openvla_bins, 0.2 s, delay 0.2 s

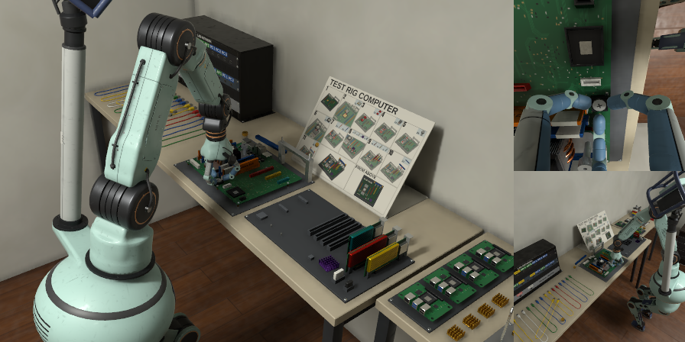R -119 28 1621, 0 85 52, -100 3 -5, 26, tips 0 -21 132, 18 11 133, -18 10 133. Base. Camera 891, 0 -85 -52

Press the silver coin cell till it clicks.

128 127 128 128 128 128 47 128 128 128 128 128 128 128 128 128 128 128 128
